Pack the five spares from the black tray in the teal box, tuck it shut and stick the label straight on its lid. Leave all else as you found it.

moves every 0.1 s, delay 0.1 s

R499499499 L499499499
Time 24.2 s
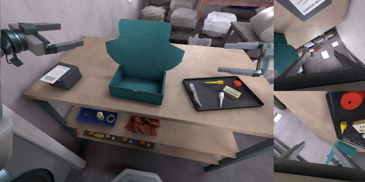C549 R598580372420528553458536417128e641606265 L428556381549525584420474554128e450476317

R499498499 L499498499
R499494499e499496502 L499495499e501497501
R499490499e499491502 L499491499e500493502
R499484499e499485502 L498485499e500487502
R498480499e499481501 L498480499e500482502
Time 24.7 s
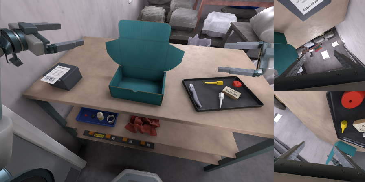C549 R598580372420528553458536417128e641605265 L428556381549525584420474554128e450475317

R498475499e499476502 L498476499e500478501
R499470499e500473502 L499471499e502474499
R499467499e500471503 L499468499e503472498
R499468499e500471503 L499468499e503472499
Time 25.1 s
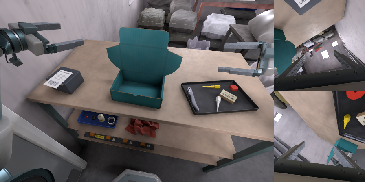C549 R597580372420528553458536417128e642606265 L427556381549525584420474554128e450476317

R499469499e499471503 L499469499e502473500
R499471499e499472502 L499472499e500474501
R499471499e499473502 L499473499e500474501
R499471499e499473502 L499473499e500475501
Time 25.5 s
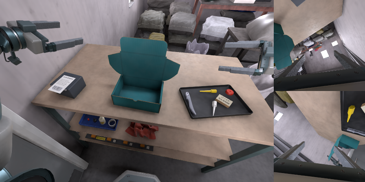C549 R598578372420528553458536417128e642604266 L428555381549525584420474554128e450474316

R499472499e499474502 L499473499e500476502
R499472499e499473502 L499473499e501475502
R499473499e499474501 L499474499e500475503
R498472499e499473502 L498473499e500474502
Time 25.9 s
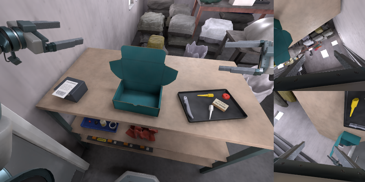C549 R598578372420528553458536417128e642605266 L428555381549525584420474554128e451475316

R498471499e499473502 L498472499e500474501
R498472499e499473502 L498472499e501475501
R499473499e499474502 L499473499e501475502
R499472499e499473502 L499473499e501475502
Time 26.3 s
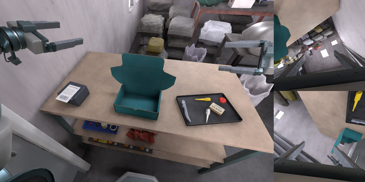C549 R597578372420528553458536417128e642605266 L427555381549525584420474554128e450475316

R499471499e499473502 L499472499e501474501
R499472499e499473502 L499473499e500475502
R499472499e499473502 L498473498e500475502
R499473499e499474502 L498473498e500475502
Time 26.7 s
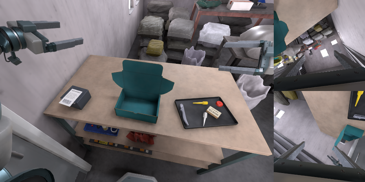C549 R598578372420528553458536417128e642605266 L428555381549525584420474554128e450475316

R498473499e499474502 L498473499e500475502
R498472499e499473502 L499472499e501475501
R498471498e499473502 L499472499e501475501
R499472498e499473502 L499473499e501475501
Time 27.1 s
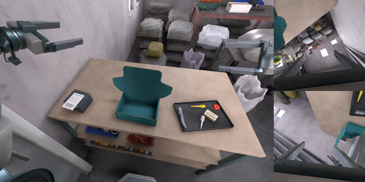C549 R597579372420528553458536417128e642605266 L427555381549525584420474554128e450475316

R499472498e499474502 L499473499e500475502
R499473499e499473502 L498473499e500475502
R498473499e499473502 L498473499e500475502
R498475499e498475502 L498476499e499477504
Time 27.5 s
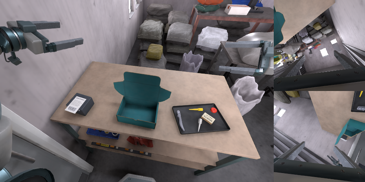C549 R598579372420528553458536417128e642605265 L428555381549525584420474554128e450475316

R499478499e498477501 L499480499e498479506
R499483499e498482501 L499485498e499485505
R499489499 L499490499e500491503
hold
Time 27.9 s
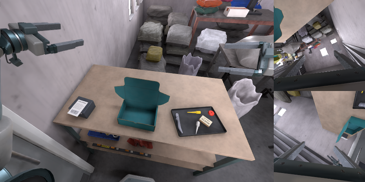C549 R598580372420528553458536417128e641606265 L428557381549525584420474554128e450476317

L498497499
hold
hold
hold
L499499499
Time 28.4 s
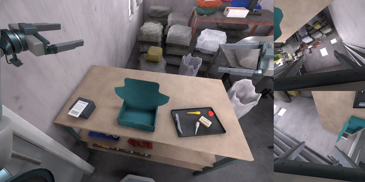C549 R598580372420528553458536417128e641606265 L427557381549525584420474554128e450476317

L502499501 B499500502
L505499503500501500500 B498499505
L508499506500502500500 B497499508
L511499508500503500500 B496499510
L515499511500503500500 B495499512
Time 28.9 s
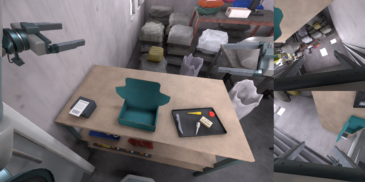C549 R598580372420528553458536417128e641606265 L430556382550525583421474555128e451477316

L518499514500503499500 B494498514
R498499499 L522499516500504500500 B493498517
L525499518500505500500 B492498519
L527499518500505500500 B492498520
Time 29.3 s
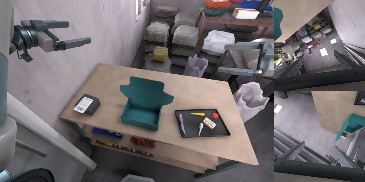C549 R598580372420528553458536417128e641606265 L437556388554525581423474559128e456478316

L529499519501505500500 B492498521
L532499520501505500500 B491498522
L533499521500506500500 B491497523
L534499520500506499500 B491497523
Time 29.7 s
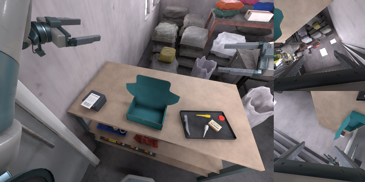C549 R597580372420528553458536417128e641606265 L447557395558525577427474563128e463480317

L534499519500506499500 B491497523
L534500518500505500500 B490498523
L533499517500505500500 B491498523
L532498516500505500500 B492498521
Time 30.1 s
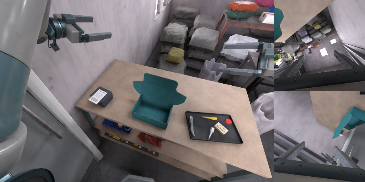C549 R597580372420528553458536417128e641606265 L459557402564525573432474568128e469483317

L530499515501505500500e511507502 B492497519
L529499514500505500500 B492498518
L526499511500504500500 B493498517
L522499509500504500500 B495498514
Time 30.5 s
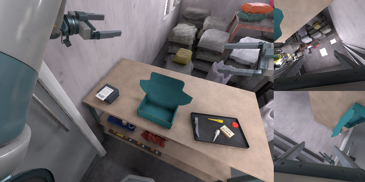C549 R597580372420528553458536417128e641606265 L469557407568525569436474572128e472485318

L518500507 B496499511
L515499506500502500500 B496499509
L511499504500502500500 B497499507
L506498501 B498500504
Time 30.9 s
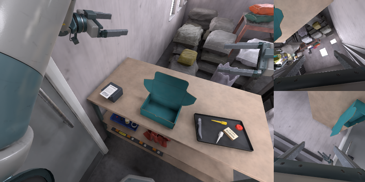C549 R597580372420528553458536417128e641606265 L477557410570525567439474575128e476486317

L503499500
hold
hold
hold
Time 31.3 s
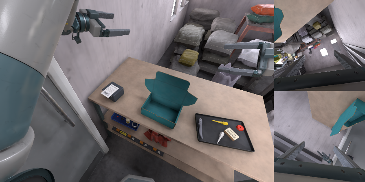C549 R597580372420528553458536417128e641606265 L478557411571525566439474575128e476487318

hold
hold
L498498498
hold
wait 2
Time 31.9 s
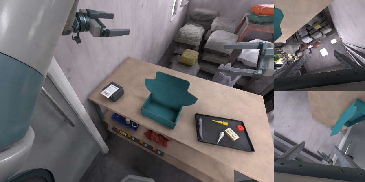C549 R597580372420528553458536417128e641606265 L478557411571525566439474575128e476487318

L500499499
L503499501 B498502501
L507499503500501500500 B496504503
L508499504 B495504504
L505498503 B496503503
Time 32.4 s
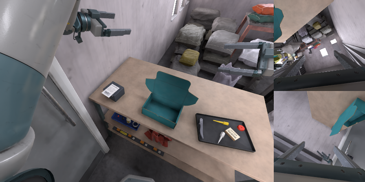C549 R597580372420528553458536417128e641606264 L480557411571525565440474576128e477487318

L504499501
hold
hold
hold
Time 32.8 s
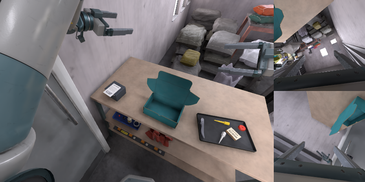C549 R598580372420528553458536417128e641606265 L482557413572525565440474576128e478487318

hold
hold
hold
hold
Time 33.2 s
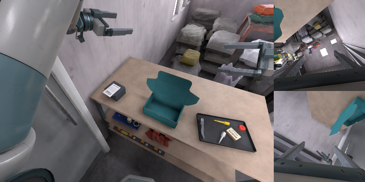C549 R597580372420528553458536417128e641606265 L482557412571525565440474576128e478487318

hold
R501509500497504504460 L499508503501502503460
R504521502493509508460 L499519508501503507460
R507539507488517515460 L499535515502506512460
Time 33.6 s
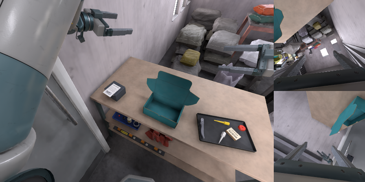C549 R598582372420527554455533417092e641606264 L482558413572526565441473576107e478488318

R511552511484522522460 L501547521503508516460
R513560513483525528460 L501555525503510519460
R514560512484525531478 L500558527504510521475e502545527
R514557510487525533500 L500559527504510521500e501545525
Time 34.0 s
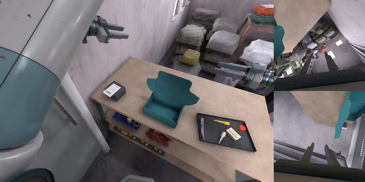C549 R602602377431517571428499431033e635621250 L483576422571540557458459581030e479502328

R513552507489524535500 L499558526504510521500
R511546504491523537500e453549472 L498557525504510521500
R511541501493523538500e448548475 L497556525504510522500
R510537499496522538500 L496555524504509522500
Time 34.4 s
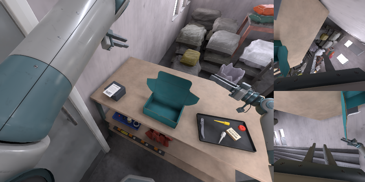C549 R606617379447502585421464451033e626633242 L483594430567553552477448583030e479514333

R509533497497522538500 L496554523504510522500
R508530495499522539500 L495552521504510521500
R507527493500521539500 L494551520504510521500e496543511
R506525491501521539500 L492549519504509521500e495542510
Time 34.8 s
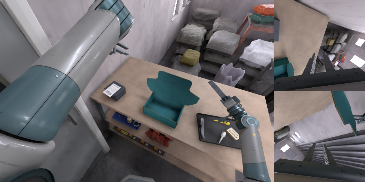C549 R610630378477485596439425474033e600651232 L482615439557569546505442581030e479533339

R506523490502521539500 L491548518504509521500e494542509
R505522488503521539500 L491546516504510521500e494543507
R505521487503521539500 L490545514504510521500e493542506
R504520486504520539500 L489544513504510521500e492541505
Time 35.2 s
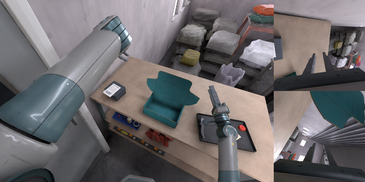C549 R613638375509479597474405482033e577658229 L479631445544579542529443577030e478546342

R503520485504520539500 L488542512505510521500
R502520483504520540500 L488541511505510521500
R501520482503520540500 L487540510504510521500
R500521480502519540500 L487539509504510522500
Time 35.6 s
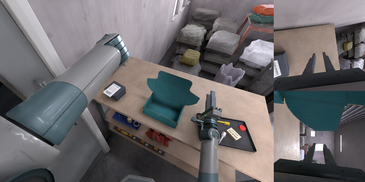C549 R614645369540487591516404479033e559660227 L475646449528586542552450569030e476559343

R498523478500518541500 L487537508504510521500
R496525473498516541500 L488533507504509519500
R493527469496514542500 L489528506504508516500
R491527465494512542500 L492521503503506512500
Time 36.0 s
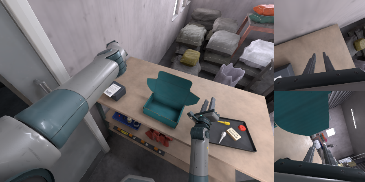C549 R613652362556508582550418473033e553660226 L472657452514589543568460562030e473569342

R489525462493512542500 L494513501502504508500
R486524461492511542500 L496506500501502505500
R485523459490511542500
R484522458489510542500
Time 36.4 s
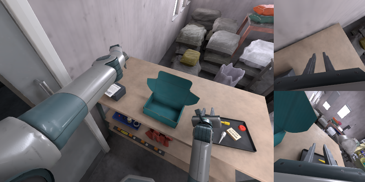C549 R609662348553547571583453469033e548660224 L470662454507590544575466557030e469576343

R483520457487509541500
R484518458486507538500
R485515462486505533500
R489511469488503524500
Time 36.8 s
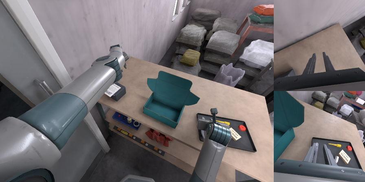C549 R603669334531576558593489465033e547659230 L470662454507590544575466557030e469576343

R493506478491501516500
R497503487494501509500
hold
hold
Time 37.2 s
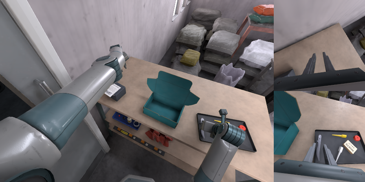C549 R601670329520583552594500465033e548659234 L470662454507590544575466557030e469576342

hold
hold
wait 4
L499497496
R499498498 L498497495
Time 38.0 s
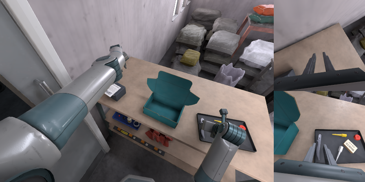C549 R601671329519584551593500464033e549659234 L470662454507590544575466557030e469576342

L499497495
hold
R500499499
hold
